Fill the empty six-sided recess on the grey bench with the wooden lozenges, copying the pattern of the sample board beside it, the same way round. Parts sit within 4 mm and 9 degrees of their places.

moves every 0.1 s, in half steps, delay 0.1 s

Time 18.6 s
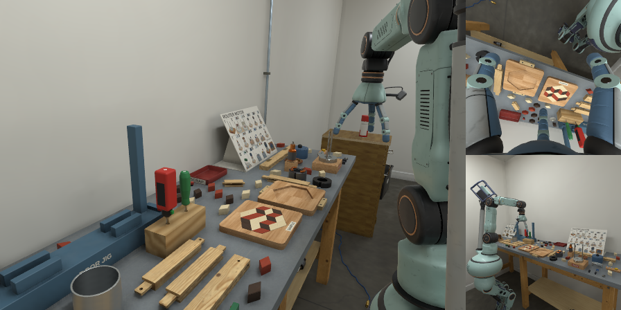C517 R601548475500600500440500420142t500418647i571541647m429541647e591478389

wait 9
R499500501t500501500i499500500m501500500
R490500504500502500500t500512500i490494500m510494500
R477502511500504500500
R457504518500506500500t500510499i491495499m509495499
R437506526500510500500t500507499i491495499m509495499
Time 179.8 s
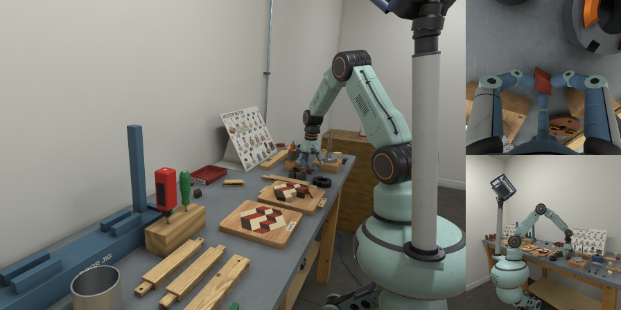C517 R590619587500600500416500555028t500477634i518510634m481511634e602500523

hold
Rm503499498
hold
R500496497
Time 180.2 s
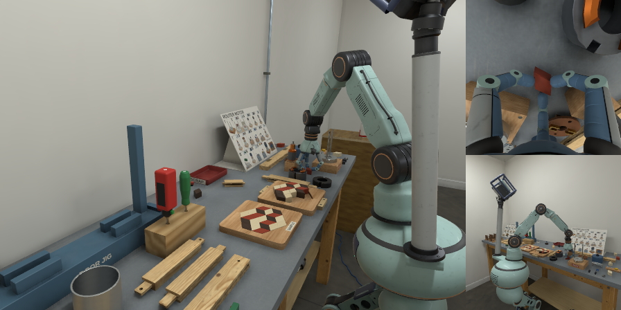C517 R590619587500600500416500555028t500476633i518510633m481510633e602501523

R500488494
R500480492
R500472489
R498458483
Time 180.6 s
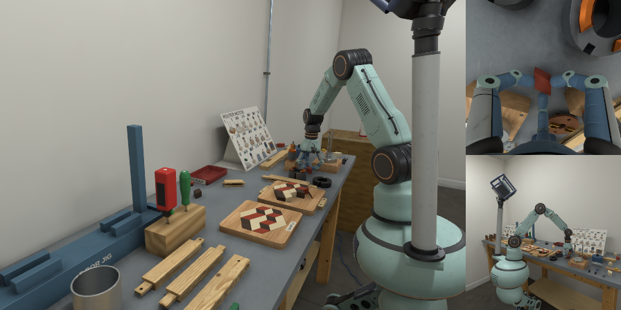C517 R590616586500600500416500555029t500476633i518510633m481510633e603498520

R495446472
R492436453499492501500
R485432434499482501500
R476444416499472501500
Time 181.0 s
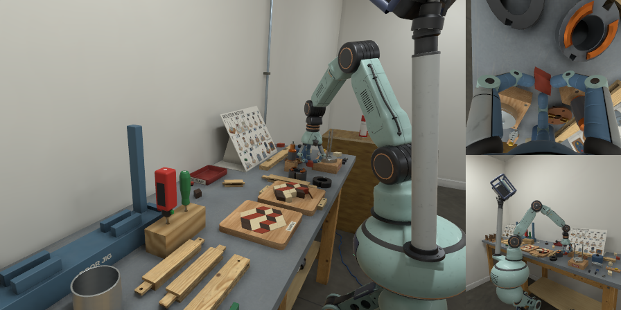C517 R588602576499600500413499550028t500476633i518510633m481510633e604490507

R466460406497462500500
R462478401497454500500
R459488398499450501500
R459498398499446501500
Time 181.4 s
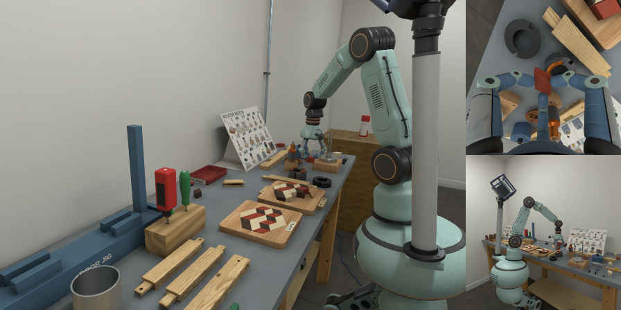C517 R582596557499600500403499524028t500476633i518510633m481510633e607483489

R459506398497444500500
R458512400497444500500
R456518398499444501500
R459526398499448501500
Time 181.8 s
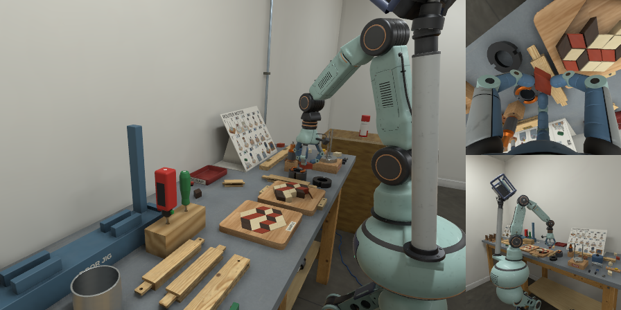C517 R573598535500600500401500483028t500476633i518510633m481510633e610480479

R461530403499452501500
R464532415499462501500
R471532428499472501500
R478528444499482501500i497497498m504500498
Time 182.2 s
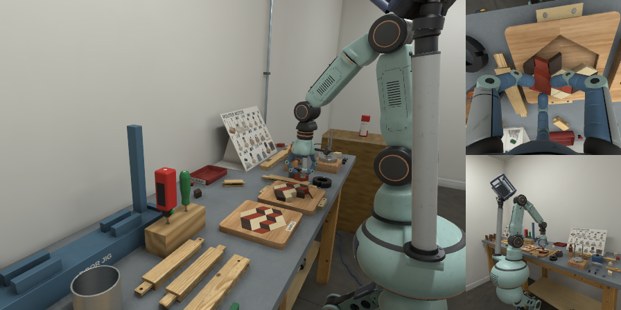C517 R564605514500600500413500451028t500476633i518510633m481510633e610479476

R484522460499490501500
R489518474497494500500
R493512484t500501499i497498498m503500499
R496506493499500501500
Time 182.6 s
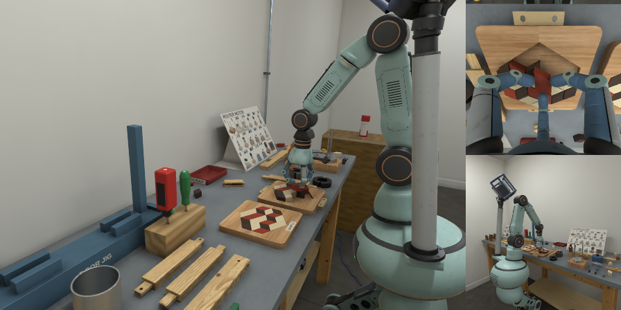C517 R562609507500600499416500446029t500476633i519510633m482511632e608480477

Rm502499499
hold
hold
R500502500497502500500
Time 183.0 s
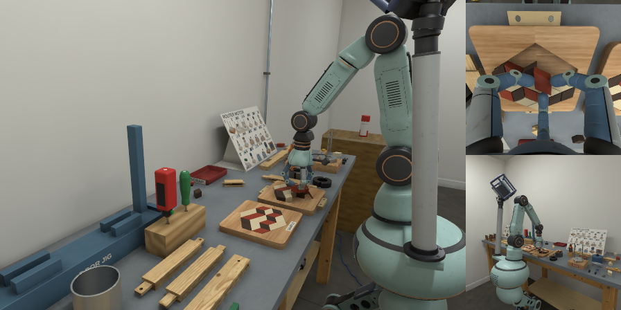C517 R561609507500600499415499447029t500476632i519510633m482510632e608480477

R500504497494504497500
R499508496496506496500
R500510497
R500510500
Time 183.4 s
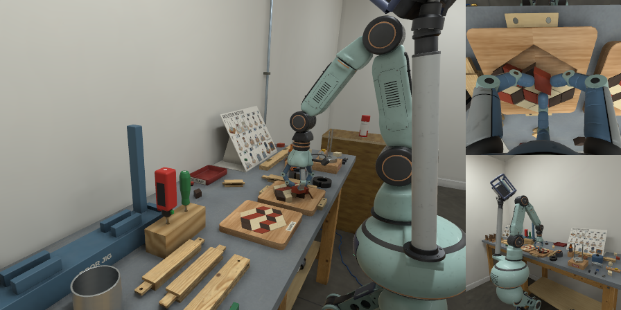C517 R561611506501600496414499449029t500476632i519510633m482510632e606481479

R500510500
R500512500
R500512500
R500510500
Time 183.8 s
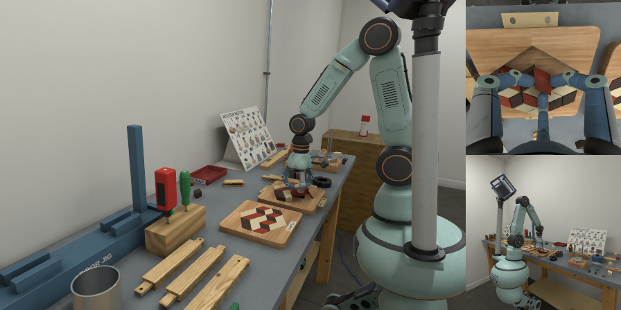C517 R561613506501600496414499449029t500476632i519510633m482510632e604481480

R500510500
R500510503
R498508504
hold
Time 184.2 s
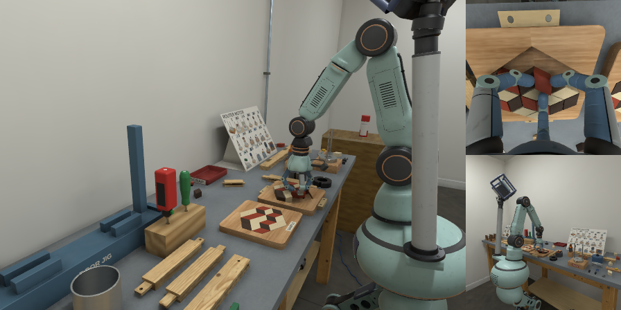C517 R561615507501600496414499449029t500476632i519510633m482510632e602482481

hold
hold
Rm501499499
Rt500501500i498499499m501500500
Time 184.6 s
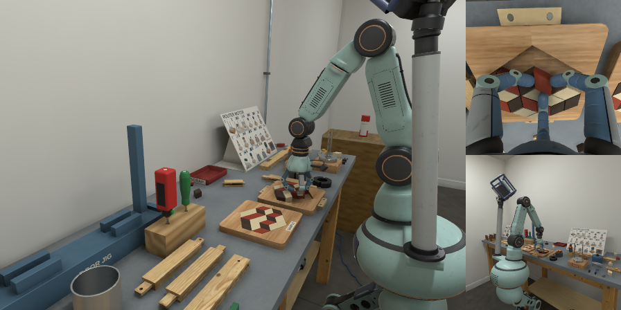C517 R561615507501600496414499449029t500476633i519509633m482510632e602482481

R500502500t500499500i501500500m500501500
Rt500497500i502501500m498501500
R500500500t500495500i504502500m496502500
R500494500t500492500i507505500m492505500
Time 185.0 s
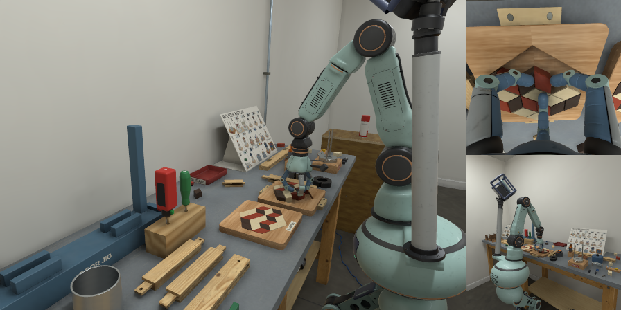C517 R561615507501600497414499449033t500473632i521510633m480511632e602482481

R497488500m492505501
R490484501500498500500t500499500m495503501
R476480501500496500500m498501500
R453482503500494500500i500501500
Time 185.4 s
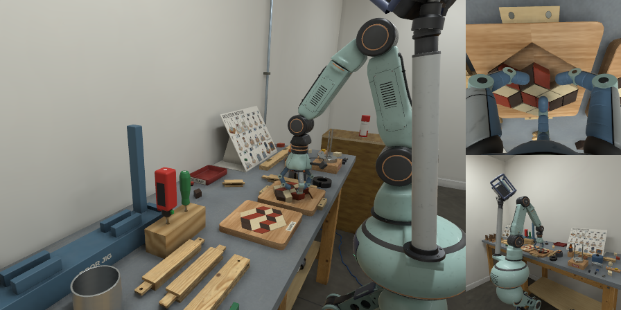C517 R559612507501600497415499448045t500469633i526514633m473515633e603482480

R432486504500492500500
R414492504501490501500
R399494507501488501500
R397498507501488501500
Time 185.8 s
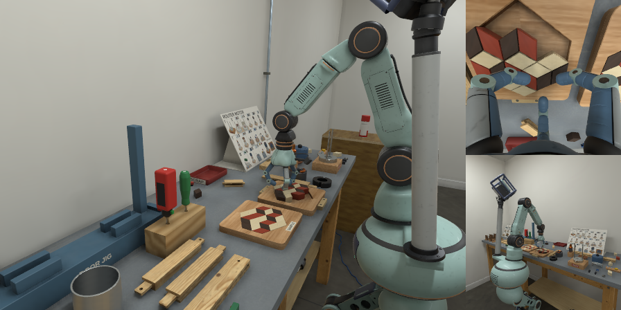C517 R541610508502600497419500442045t500469633i526515633m473515632e594485483

R395500505500486503500
R395502505500486503500
R395502505500488503500
R394502507501488501500
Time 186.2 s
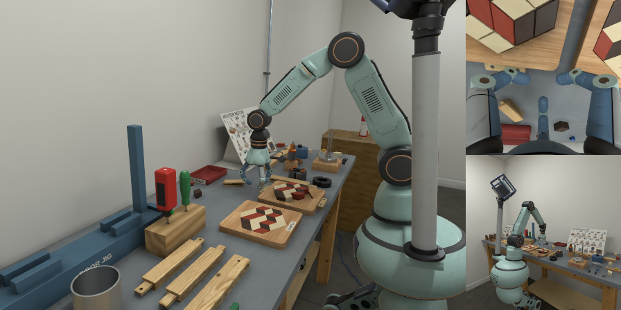C517 R518609509501600498425500434045t500469633i526515633m473515632e580493486

R394502507501486501500
R397502507501486504500
R397500507501488504500
R395500505501488501500
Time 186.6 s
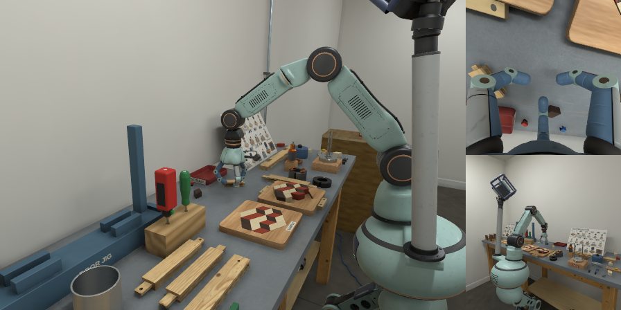C517 R495609510501600499432500427045t500469633i526515633m473515632e566504489

R395502505501486501500
R408506504500488503500
R419510505500490503500
R438516504503494503500
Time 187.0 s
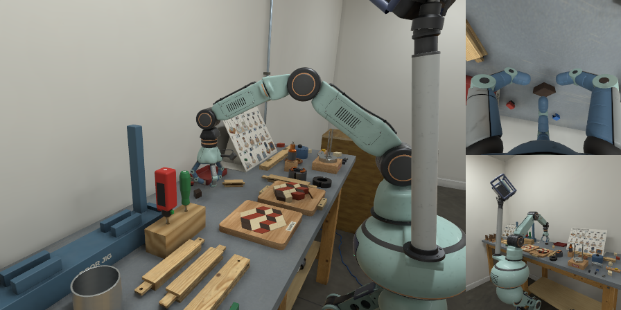C517 R475610511501600499439500421045t500469633i526515633m473515632e553520490

R453522503503496503500
R472522502500496503500
R483522502
R491516503
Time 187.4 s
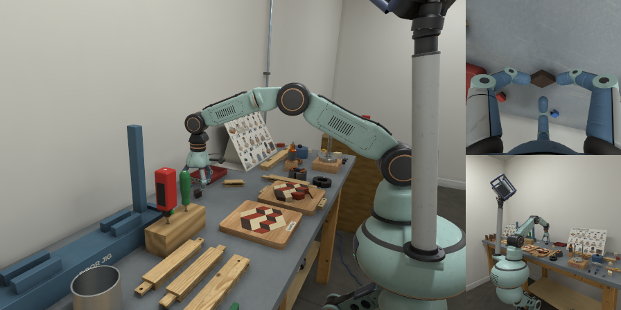C517 R467615512500600500441500419045t500469633i526515633m473515632e547528490

R496510501
R500504500
R500502500
hold
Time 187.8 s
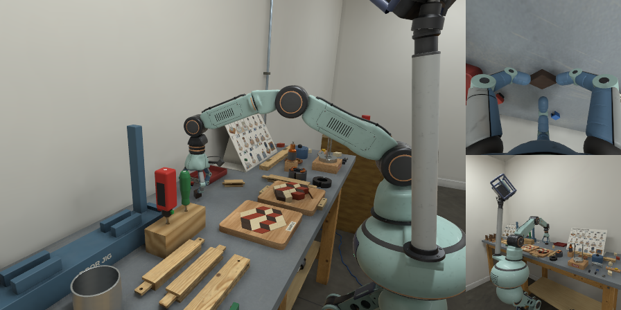C517 R467616512500600500441499419045t500469633i526515633m473515632e547529490

hold
R501510501t500503500i496497500m504498500
R503518500501500499500
R503514500t500505500i495498500m504498500
R500504500t500505500i495498500m504498500
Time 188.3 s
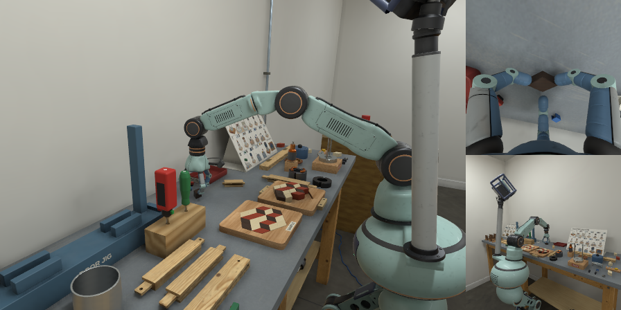C517 R467619512500600500441500419038t500472632i523513633m476514632e547530490

Rt500504500i495498500m504498500
Rt500503500i496497500m504498500
Rt500503500i496497500m504498500
Rt500503500i496497500m504498500
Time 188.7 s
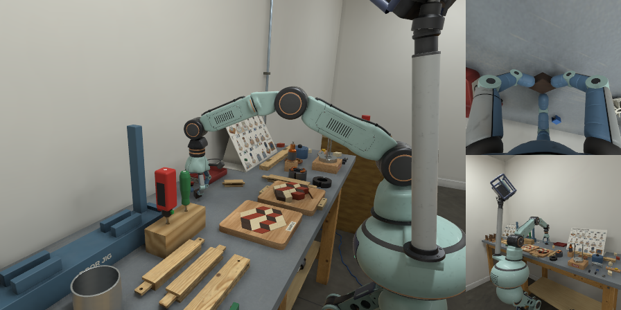C517 R467619512500600500441500419028t500477633i518510633m481511632e547530490

Rt500500499i497499498m502499499
Rt500501498i496499497m503498498
hold
R500500500t500501499i498500498m502499498
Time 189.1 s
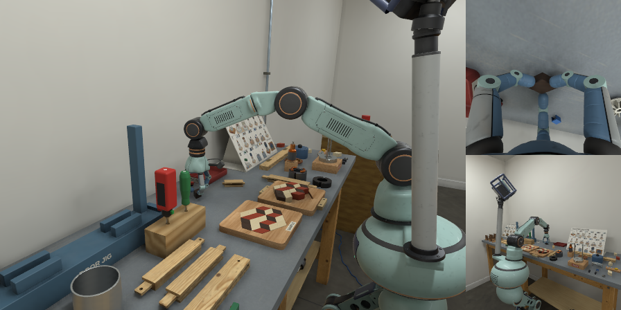C517 R467619512500600500441500419028t500477632i517509633m480511633e547530490

R500490500
R500476500
R507464499500498500500
R520456498500496500500
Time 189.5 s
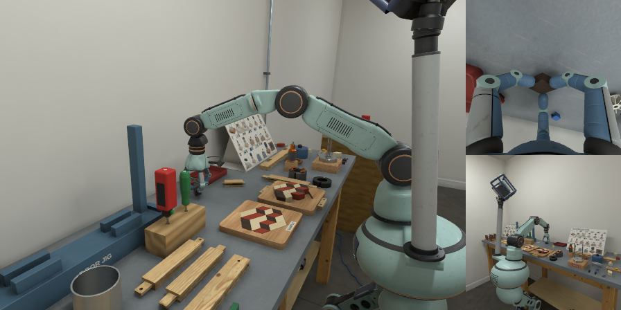C517 R468614512500600500441500419028t500477632i517510632m480511632e548528490

R540458496500492500500
R558462492500488500500
R581474490499482499500i498499500
R597484489499480499500
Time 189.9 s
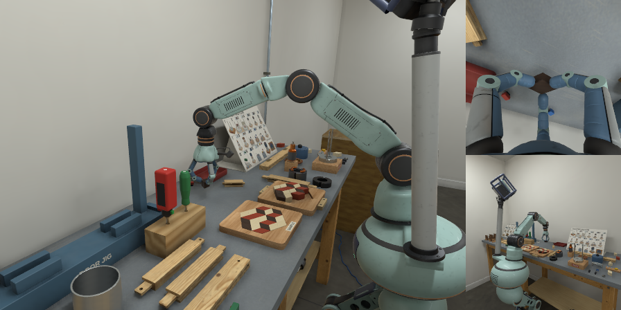C517 R480607510500600500449500414028t500477632i517510632m480511632e558513489

R602490486499478499500
R604496485499478499500
R605498486499478499500m503498499
R605498486499478499500i498499498
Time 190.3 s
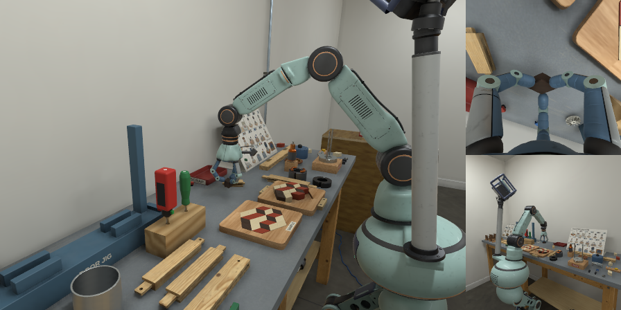C517 R503606507499600500464499407028t500477632i517509633m480511632e573497486

R605498486499478499500
R605500486500478500500
R604500488500478500500i498500499
R602498486500478497500
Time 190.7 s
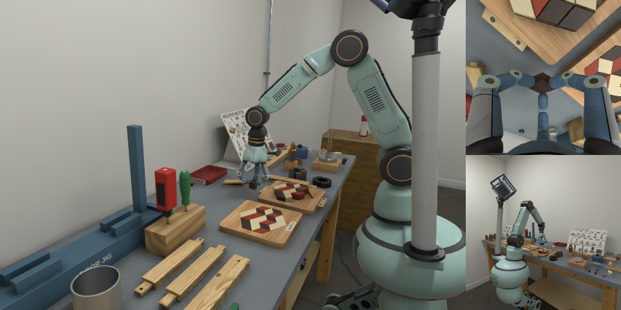C517 R525606505498600499480499402028t500477632i517509632m480511632e588487483

R604498488500478497500
R602498486499478499500
R592500487499480499500
R578504490500484497500
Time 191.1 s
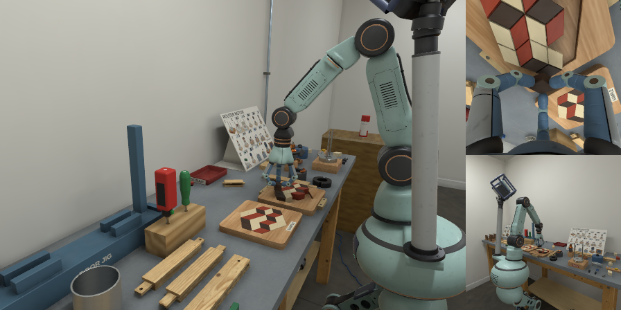C517 R549606501499600499497499400028t500477632i517509632m480511632e603481478

R561508492500488497500i499500500m503498498
R544510494499490499500
R530510497
R518510499501498499500
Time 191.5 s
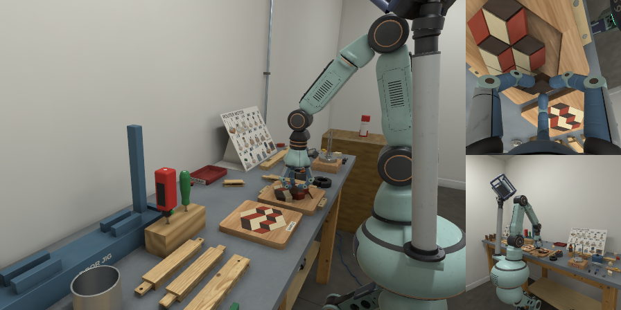C517 R558608500499600499503499400028t500477632i517509632m480511632e609480476

R508508500501498499500
R503506500
hold
hold
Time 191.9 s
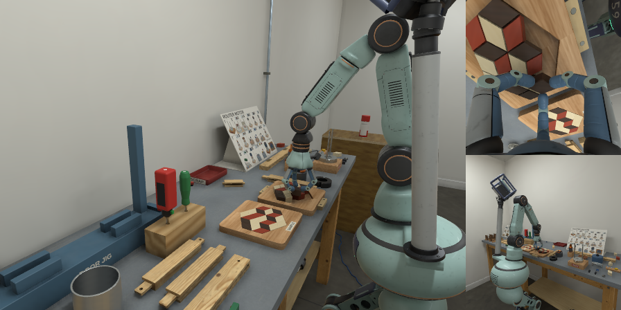C517 R559609501500600499504499400028t500477632i517509632m480511632e608480476

hold
R500502500
R501504499500496503500
R501508499501494504500
R501510499
R501512499
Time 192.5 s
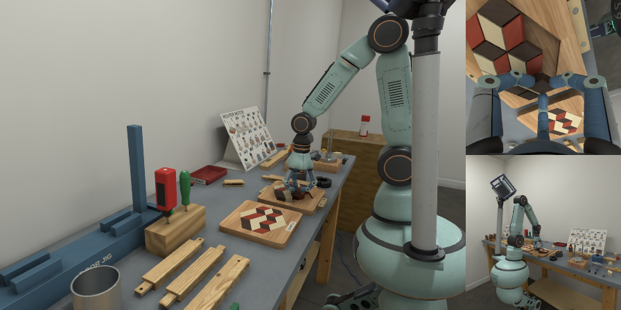C517 R559611500498600500507500400028t500477632i517509632m480511632e608480476

R501512499
R500510500
R500510500
R500512500
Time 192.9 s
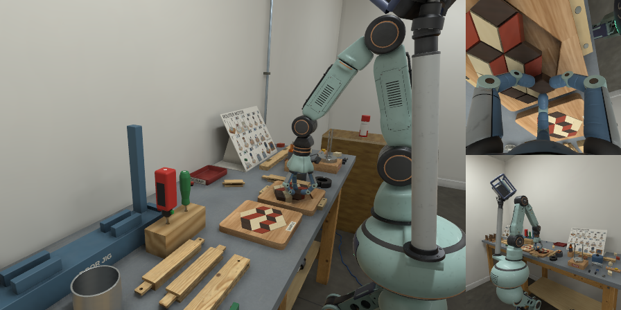C517 R559613500498600500507500400028t500477632i517509632m480511632e606480477

R500512500
R499510501
R499506501
hold
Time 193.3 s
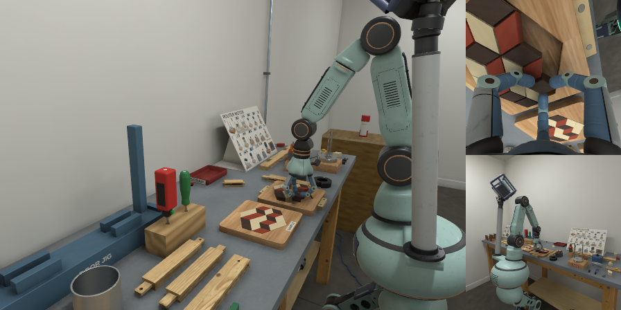C517 R559615500498600500507500400028t500477632i517509632m480511632e604481478

hold
R500500500
R500502500t500501500i499500500m501499499
Rt500499500i501500500m499500500
R500500500t500497500i502501500m498501500
R500496500t500495500i505503500m496502500
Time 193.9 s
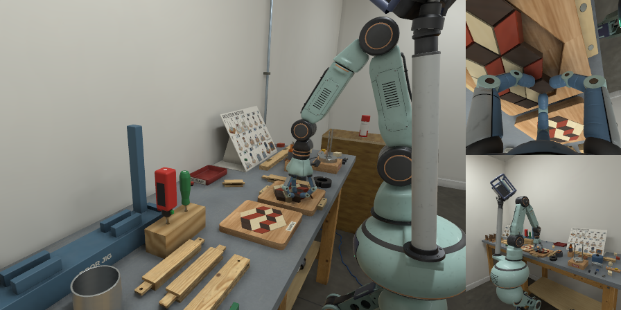C517 R559616500498600500507500400028t500476632i517509632m480511632e603481479

R499484501t500492501i509505500m494504500
R495446510500502500500t500495500
R489412524500504500500t500498500i505503500
R483400543499506499500
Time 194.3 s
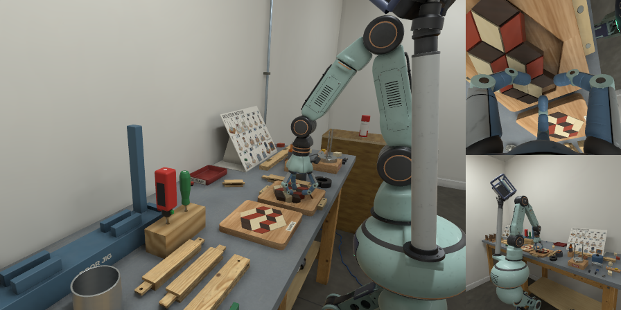C517 R558607502498600500506500400044t500469633i525514632m474514632e612479474

R474406563499508499500
R464422581499512499500
R458442592500514497500
R457464598501516499500
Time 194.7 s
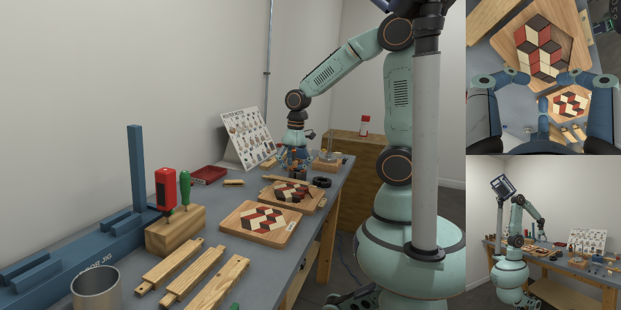C517 R551587519498600499498499400045t500469632i527515633m474515632e611479475

R459482599501516499500
R459494599501514499500
R456500599501514499500
R456502599501516499500
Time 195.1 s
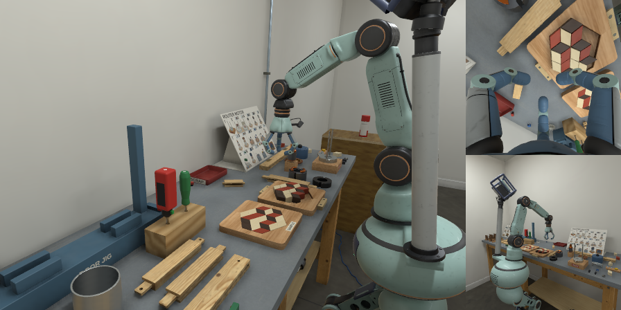C517 R543584538499600499488499401045t500469632i527515633m474515632e599484487

R457502598501516501500
R459502596501514501500
R460502595503514500500
R465502580503512500500
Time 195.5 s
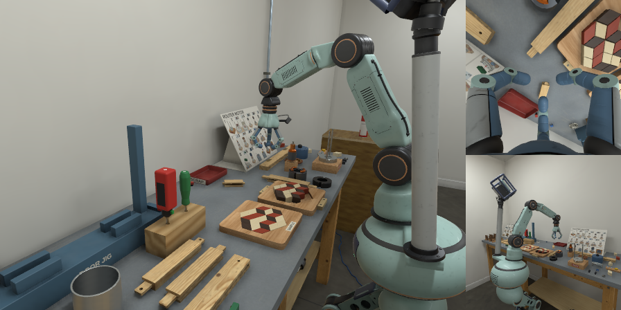C517 R534584559500600499477499403045t500469632i527515633m474515632e588493501

R471502563
R482502539501502501500
R491500522
hold
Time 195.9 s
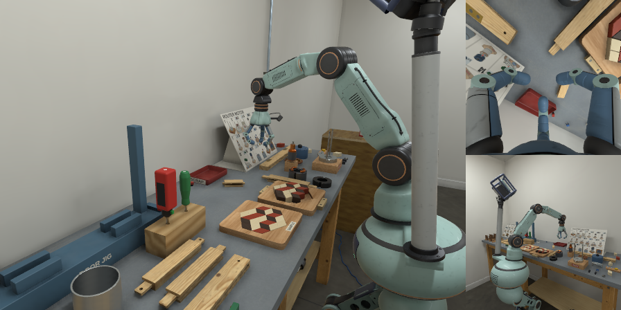C517 R528584571500600500473500404045t500469632i527515633m474515632e584500508

hold
R500500500
hold
hold
B500499500
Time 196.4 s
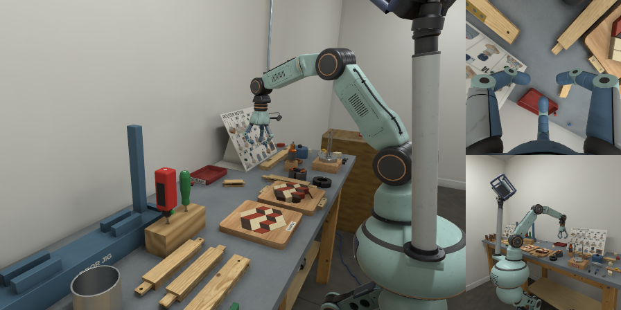C517 R528584571499600500473500404045t500469632i527515633m474515632e584500508

B500496500
B500493501
B500489501
B501486501
